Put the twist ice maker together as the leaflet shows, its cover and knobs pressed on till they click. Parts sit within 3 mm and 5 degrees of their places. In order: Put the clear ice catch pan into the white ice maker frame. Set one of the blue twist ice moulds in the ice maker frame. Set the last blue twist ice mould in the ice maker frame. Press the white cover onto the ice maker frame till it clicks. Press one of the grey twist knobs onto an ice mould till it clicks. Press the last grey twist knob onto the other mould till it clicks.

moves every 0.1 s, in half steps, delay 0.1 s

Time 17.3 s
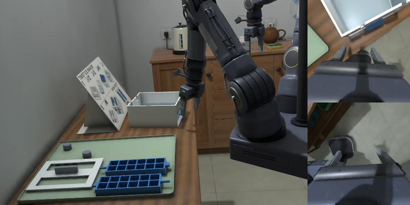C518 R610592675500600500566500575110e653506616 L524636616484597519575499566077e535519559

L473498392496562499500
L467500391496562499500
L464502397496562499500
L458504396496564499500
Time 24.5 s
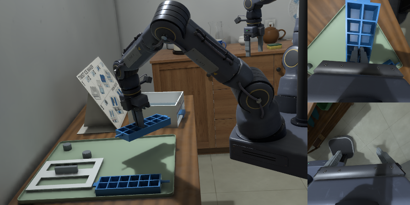C518 R610592675500600500566500575110e653506616 L476624563510599509570499429007e509527502

L522474601500432500500
L522478603500432500500e494498562
L522480603500432500500
L522482603500432500500
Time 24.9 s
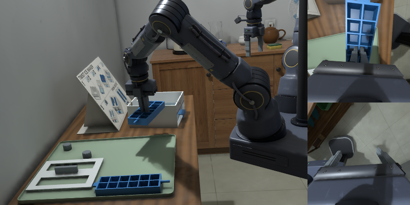C518 R610592675500600500566500575110e653506616 L481619585504599513596500471007e508525515

L520484601502432500500
L522488603502432500500
L522490603500434500500
L522494603500434500500
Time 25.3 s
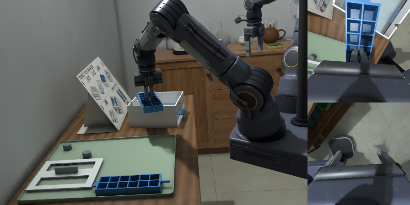C518 R610592675500600500566500575110e653506616 L485616608497599513598500522007e509525532

L522496603502434502500
L522498599502436502500
L522500599502436500500
L522504599502436500500
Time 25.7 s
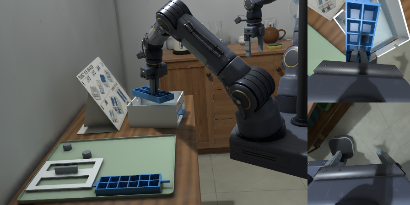C518 R610592675500600500566500575110e653506616 L490615631491599510576500565007e514529554

L524508599502436500500
L525512593502438500500
L520516576502450500500
L513520547502472500500
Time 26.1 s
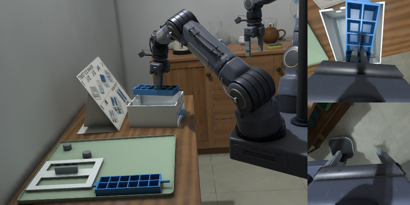C518 R610592675500600500566500575110e653506616 L495617652488599505537500593007e523541576

L507516521502488500500
L501506504500496500500
hold
hold
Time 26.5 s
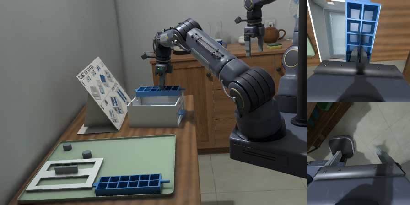C518 R610592675500600500566500575110e653506616 L497621659487599503524500597007e526548583

hold
hold
hold
L499498496
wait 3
L501506496
L501516496
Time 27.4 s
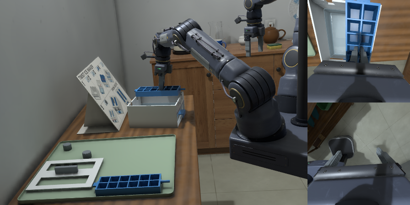C518 R610592675500600500566500575110e653506616 L497621659487599503524500597007e526548583

L501524496e490512500
L500528498502498500500
L500530498
L501528496
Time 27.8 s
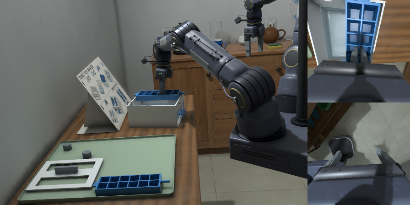C518 R610592675500600500566500575110e653506616 L497627659487599504523500597007e525550583

L499526496
L498522498
L500512498
hold
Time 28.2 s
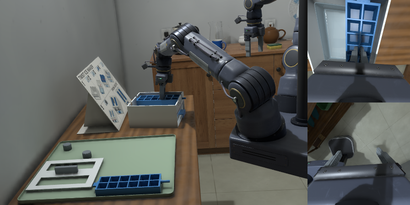C518 R610592675500600500566500575110e653506616 L497632659487599504523500597007e524552584

hold
hold
L501498496500500500520
hold
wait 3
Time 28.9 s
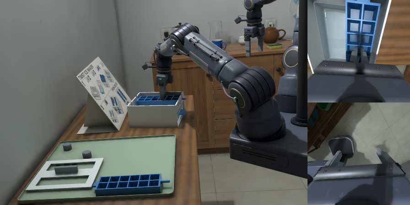C518 R610592675500600500566500575110e653506616 L497632659487599504523500597015e524552584

hold
L500496498
L500480498
L503462494
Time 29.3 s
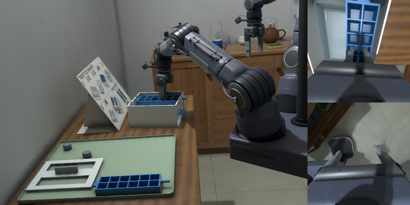C518 R610592675500600500566500575110e653506616 L497632659487599503523500597027e524552584

L502448476
L497448453500498500500
L490462423500496500500
L486482400500496500500
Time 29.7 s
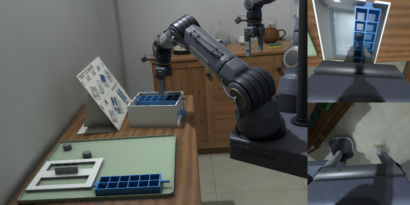C518 R610592675500600500566500575110e653506616 L497622653486599504522499597027e524544579

L481494390500496500500
L483496392500496500500
L482498388498496500500
L483500390e486462423
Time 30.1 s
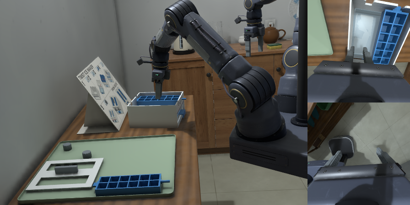C518 R610592675500600500566500575110e653506616 L492621627486599503519499598027e520527558

L481502390500496500500
L481502390
L482502388
L482504388498498500500
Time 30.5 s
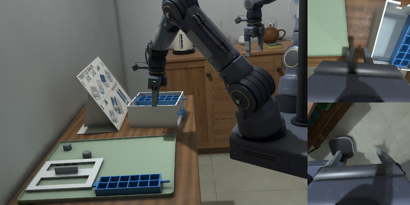C518 R610592675500600500566500575110e653506616 L489621606486599503518499598027e519521545

L481504392498496500500
L481504394
L481504390500496500500
L481504390
